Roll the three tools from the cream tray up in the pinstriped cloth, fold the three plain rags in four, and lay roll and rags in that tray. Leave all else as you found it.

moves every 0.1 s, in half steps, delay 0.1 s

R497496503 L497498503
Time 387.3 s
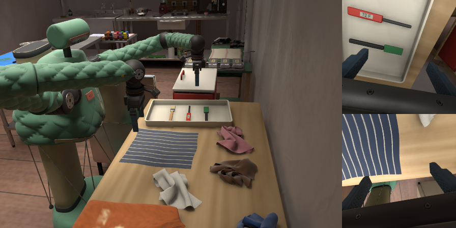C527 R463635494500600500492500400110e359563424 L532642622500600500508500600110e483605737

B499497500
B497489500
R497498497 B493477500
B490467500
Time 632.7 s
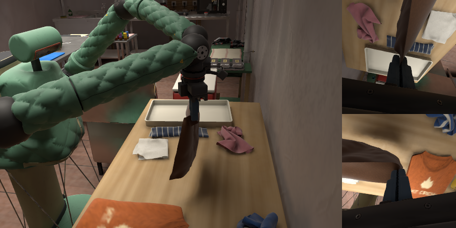C527 R519604441500600501525500403002e405570390 L525604506502595531400500509002e448536592

R566502495e560502540 L565502497
R564504496e560504540 L564504496
R559504497e560508540 L562506497
R557506498e558508540 L557510498
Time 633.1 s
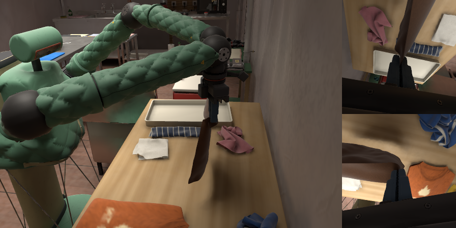C527 R534606440500600500526500403002e415570397 L540606504502595531400499509002e454545584

R551514498 L548514501
R538520501 L538520501e539570465
R526528501 L528526500e540572476
R517522501 L517526501e534560478
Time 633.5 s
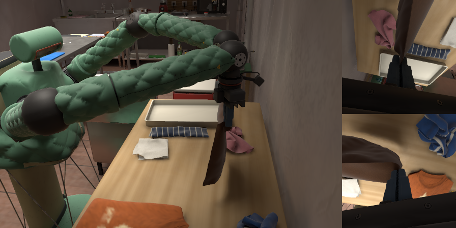C527 R543611439500600500526500403002e422571402 L549611504503595531400500509002e460554581

R509514502 L506518502e521544478
R500504503 L500504503
hold
hold
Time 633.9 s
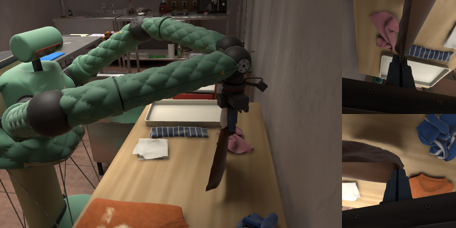C527 R545613439500600500526500403002e423572402 L550613504503595531400500509002e461556581

R499498502
hold
hold
hold
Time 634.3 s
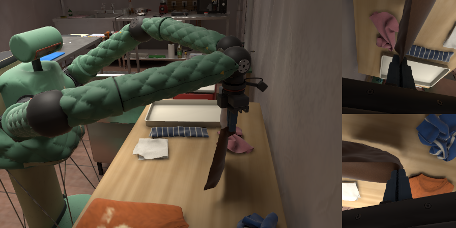C527 R545614439500600500526500403002e423572402 L550613503503595531400500509002e461556581

hold
hold
hold
R497496503
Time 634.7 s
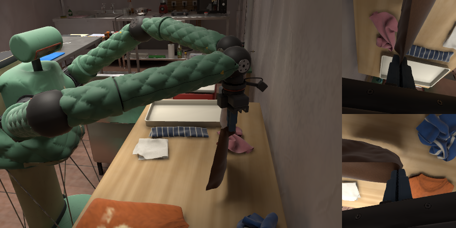C527 R545613439501600500526500403002e423572402 L550613503503595531400500509002e461556581

hold
L497498503
hold
hold
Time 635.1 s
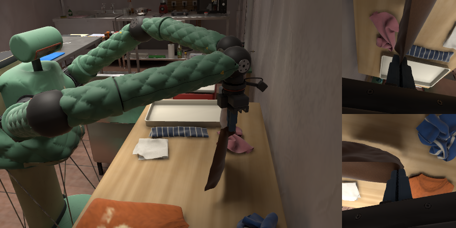C527 R545613439500600500526500403002e423572402 L550613503503595531400500509002e461556581

hold
hold
hold
hold
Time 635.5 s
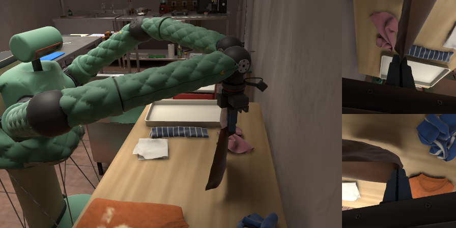C527 R545613439500600500526500403002e423572402 L550613503503595531400500509002e461556581

hold
hold
hold
hold
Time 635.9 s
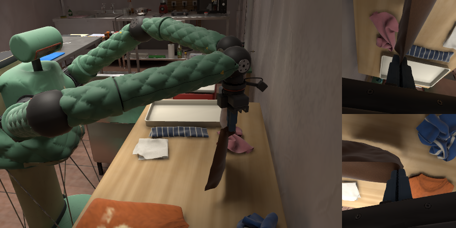C527 R545613439500600500526500403002e423572402 L550613503503595531400500509002e461556581

hold
R492498504 L492500504
R486502504 L485502506
R476506504 L475508505
R465512505502500501500 L466514506
R456518505 L458518507
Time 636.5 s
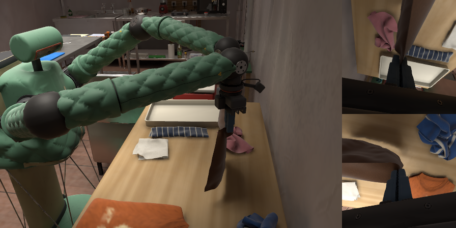C527 R541615440501600500526500403002e420574398 L547616504503595531400500509002e461554585

R455522504e487514481 L455522507
R455524507 L452526507
R455524507 L455526507
R455526507 L457528508
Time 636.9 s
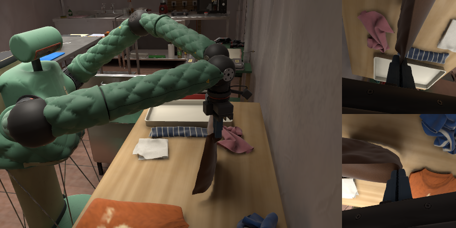C527 R532621440500600500526500403002e413576392 L537621505503595531400500509002e460550591

R455530507 L456530505e503504500
R456530505 L456530505500498500500
R454528506 L454528506
R454528506e483516483 L454528506
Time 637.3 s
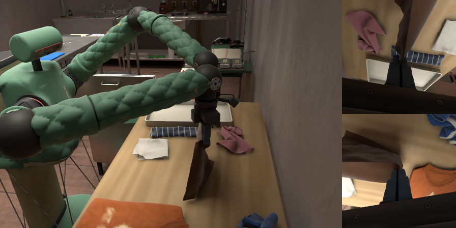C527 R523628441500600500526500403002e407580386 L528628506503595531400500509002e458547594

R455526507 L455526507
R455526507 L455528507
R455528507 L456528505
R454528506 L455530507
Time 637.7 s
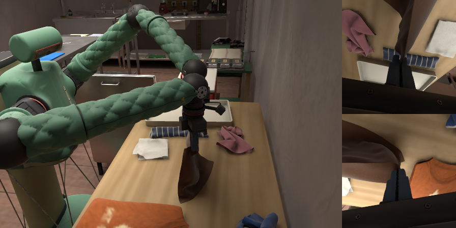C527 R514634442500600500526500403002e402582383 L520634506503595531400500509002e457546596

R454528506 L454528506e504506495
R454528506 L454528506e504504493
R455528507 L454528506e505508494
R455528507 L455528507e507510495
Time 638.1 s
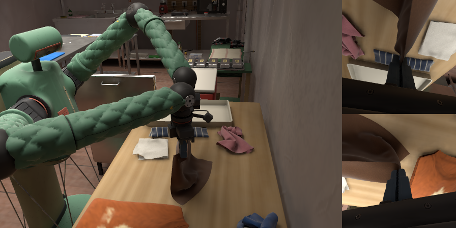C527 R505641443500600500526500403002e396586378 L511641507503595531400500509002e456544598

R455528507 L456528505e506510492
R456526505 L456528505e506510490
R456528505 L456530505e506512490
R456530505 L456530505e508512491
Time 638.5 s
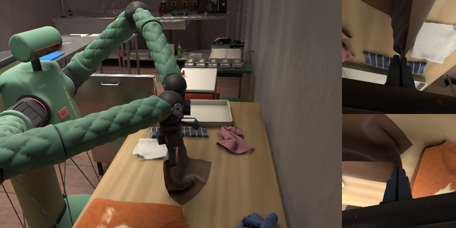C527 R494648444500600500526500403002e388591373 L500649508503595531400500509002e455543599

R456530505 L456530505e509512489
R462526505 L462528505e509512486
R466522506 L468524504
R476516504 L476514504
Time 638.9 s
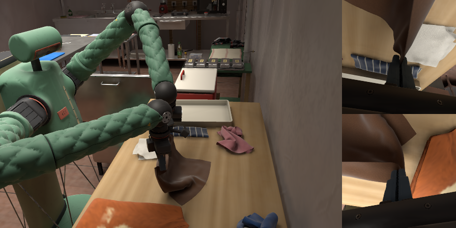C527 R487654444500600500526500403002e384594371 L493655509503595531400500509002e455542599

R485508503 L485508503
L492502504
hold
hold
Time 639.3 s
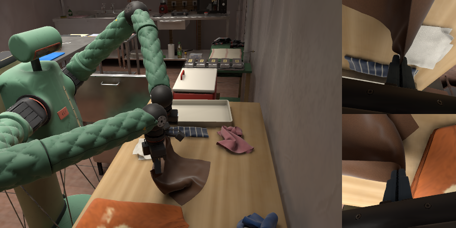C527 R483657445500600500526500403002e382596369 L489658509503595531400500509002e455542598

hold
R493498502500502500500 L499496502498502499500
R487498503500504500500 L499498502498504499500
R478498505500508500500e496500499 L499498504500508500500
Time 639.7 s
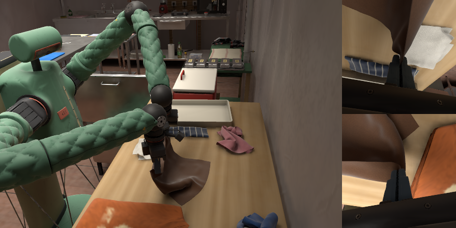C527 R482657445500600501524501403002e381597369 L489658509504595530401501510002e455542599

R470498508500512500500 L501498508500512500500
R463498511500516500500 L502500510500516500500
R460500514499518502500 L502500510500518500500
R459500515499518502500 L502500510500518500500
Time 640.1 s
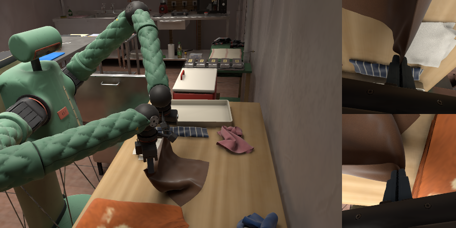C527 R475658447500600500514500401002e377598367 L490658510507595530402500521002e456543601

R460500516500518500500 L502500510500518500500
R462500518500518500500 L502500510500518500500
R464502522500518500500 L499498510500520500500
R465502526500520500500e497496500 L501500511500520500500e506510502
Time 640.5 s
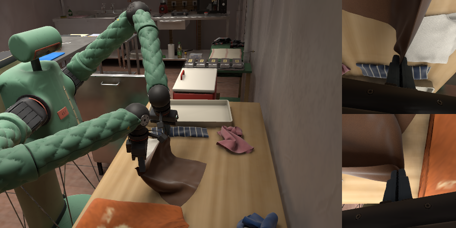C527 R467659450500600500500500400002e374600366 L491659512511595529406500535002e457543604

R466500529499518502500 L502500510498518499500
R469498528499518502500 L501500508498516499500
R475500526500514500500 L501498508500514500500
R483498520500510500500 L501498506500510500500
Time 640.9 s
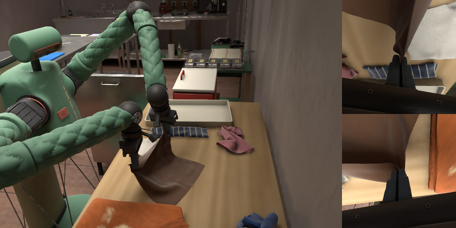C527 R461659456500600500487500401002e373598366 L491659514514595527411500546002e457543606

R490498512500506500500 L500498503500506500500
R495498506 L499498502500504500500
hold
R497496503 L497496503
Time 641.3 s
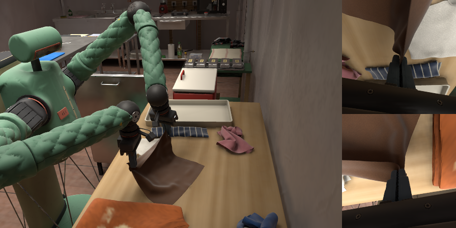C527 R460660457500600500485500401002e374598366 L492660514515595527413500549002e457544606

hold
hold
hold
R502496501500504500500 L503496500
R503494500502508501500 L508496496500502503500
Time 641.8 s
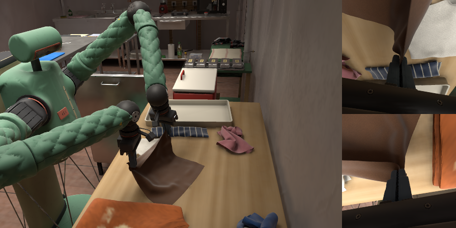C527 R460660457500600500484500401002e374598366 L492659514515595527413500549002e457544606

R505494497502514501500 L516496490503506505500
R511494493502520501500 L523496485505508507500
R517496488502526504500 L529498480506510508500
R522496487502526504500 L534498478505510509500
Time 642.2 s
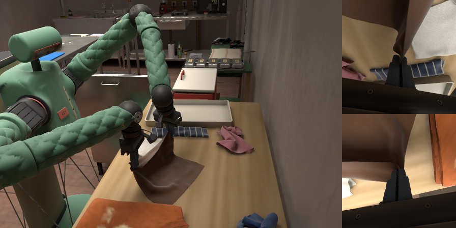C527 R463659455498600501470501405002e374598367 L497659510512595529415494553002e460548603

R527500483502518504500 L536500478507506511500e525542458
R528504482503506503500 L535504480507502511500e521542453
R532508480503500503500e520498507 L534508478507500511500
R534510478502500504500e523498506 L531512479507500511500
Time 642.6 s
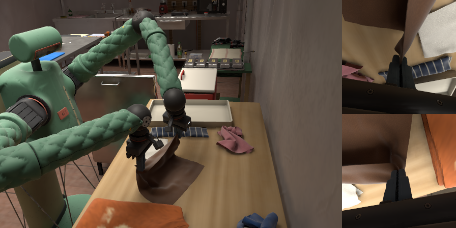C527 R470661451495600504463502407002e377598367 L505661505504594534418484554002e464555596

R534514478502500504500e525498508 L532514480507500511500
R532518480502500504500e523502506 L531518482507502511500
R529518480503500503500e525504508 L528520482508502509500
R527520483503500503500 L527522483509500510500
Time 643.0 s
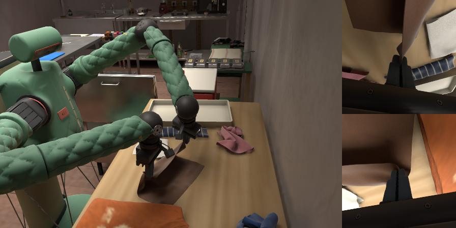C527 R477665446491599506463502407002e380598368 L512665500497592539420474554002e468564587

R524524484502500504500 L524526484508500512500
R526528485503500505500 L524528486508500512500
R524530486 L523530488507500511500
R520530488503502503500 L520532488507500511500
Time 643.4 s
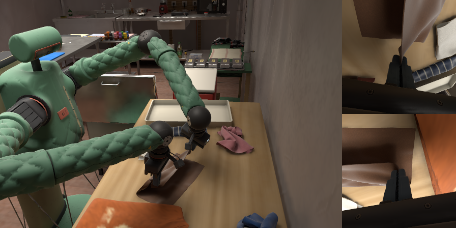C527 R482671443488599508463503407002e383599369 L517670497489589544422465552002e470572581

R516526490502502504500e526528503 L516530490508500509500
R512524492502500504500e526530503 L512524492506500508500
R508520494 L507518495503502505500
R504510498 L504510498502502504500
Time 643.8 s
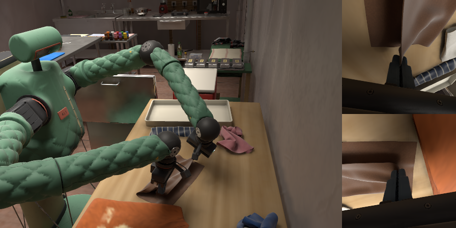C527 R486678440485598510463504407002e387604369 L521677494483586548425457550002e472584573

R500500503500500500500 L500504503502500501500
hold
hold
R497498500
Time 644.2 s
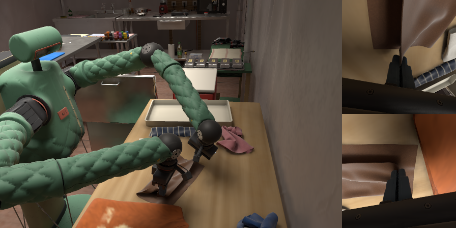C527 R486678440485598510463504407002e387604369 L522678494483586549425456550002e473585572

hold
hold
hold
R499498502 L499498502
R501500498 L501500498500500503500
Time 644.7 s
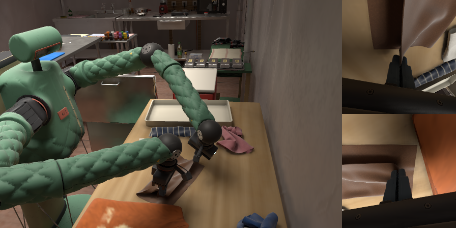C527 R486678440485598510463504407002e387604369 L522678494483586549425456550002e473585572

R504504495 L504504495503500505500
R506508492 L505508494503500505500
R508512491 L507512495505500507500
R508512491498500499500 L507512495505500507500
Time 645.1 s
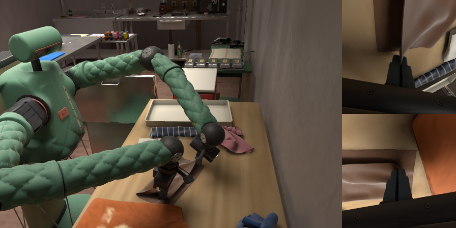C527 R488681438485598510463504407002e388605370 L523681492479583551427452548002e473591568

R505512494497500497500 L504512495505500507500
R504510495497500495500 L503512497503500505500e503560469
R503508497 L501508498502502504500e505558478
R500508500498500496500 L500504500e505550481
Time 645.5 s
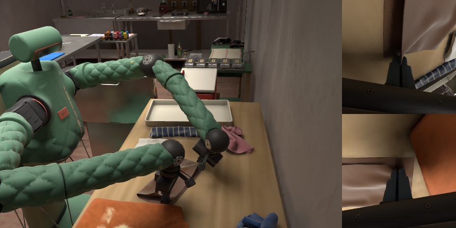C527 R489684436488599508463503407002e388606369 L524684491475581553429448547002e474597565

L500500503502500501500
hold
hold
hold
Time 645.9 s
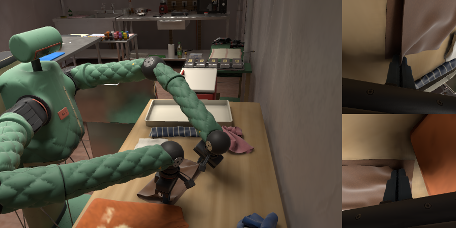C527 R489684436489599508463503407002e388606369 L525684491475581554429447547002e474599565

R499496502500500500514 L497498503500500500512
hold
hold
hold
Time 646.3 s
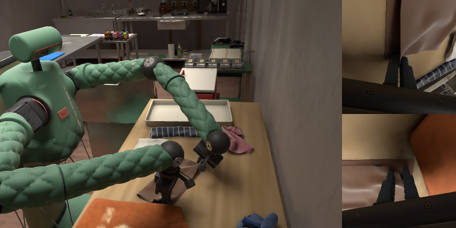C527 R489684436489599508463503407016e388606369 L525683491475581554429447547014e474599565

hold
hold
hold
R499484502 L506496499
R499472502 L514488496
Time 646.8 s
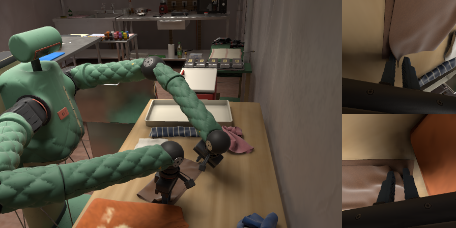C527 R489684436488599508463503407016e388606369 L525683491475581554430447547013e474599564

R499458502e506486505 L524474494498496499500
R497448503498496499500 L528464495496490499500
R496448507498490496500 L524462499490482499500
R497456510497484495500 L519466505486474498500
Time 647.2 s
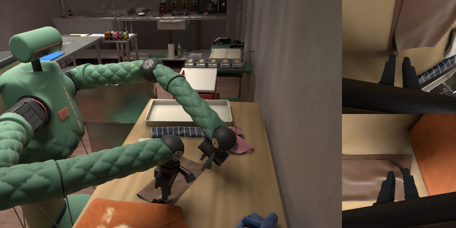C527 R490675436489599507465503406016e387603369 L530678489472582550427448544014e473600563

R500464513495482493500 L518468510484468497500
R500470518495482493500 L514472512484468497500
R498474522498484493500 L511474515486468498500
R496476523498484493500 L507474516486468498500
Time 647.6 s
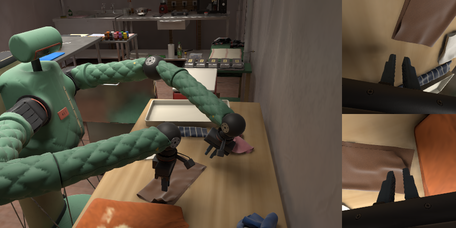C527 R490669439493600503478502402016e387601370 L534672490464587533417454532014e477598572

R496478523496482492500 L504476517484468497500
R498480527496480492500e516488508 L504476517484466497500
R498482527498480493500 L502478517488468498500
R498484527501476493504 L502478517491466498504
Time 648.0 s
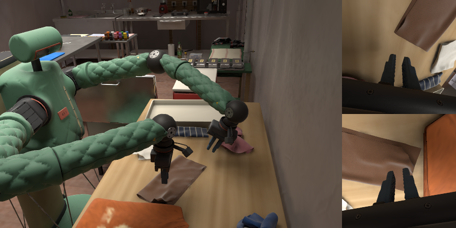C527 R489665444499600501492501400016e387599371 L536668493460590515411458516014e479594585

R497484529502472491500 L497480516494464498500e504496529
R498484530504470493507 L496480517497464497506
R499484533504468493500 L495478519498464496500
R498484537504468493503e515494507 L495478519500466497503
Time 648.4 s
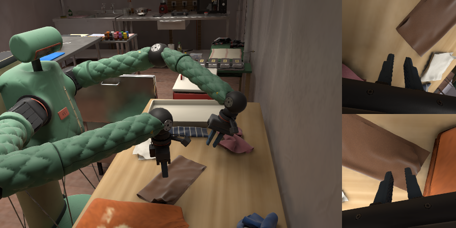C527 R490662450504600503513502401023e388599371 L536664497459591501409460493020e480588597

R498484540504468493500 L492480519500466497500
R498484540504468493503 L489480519500464497500
R498486543504468493500 L488480521500464497500
R497488544504468493503 L486482523500464497505
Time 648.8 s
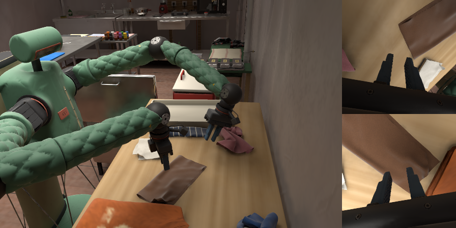C527 R490659458509599507537503407029e390598372 L534661501463592491413462469023e479582607

R498488546504468493500 L485482521500466497500e493478530
R497488547505468491500 L484482523500464497500
R497488550505468491500 L481482523500464497500
R496488551504468493505e527496512 L478484523498466496505
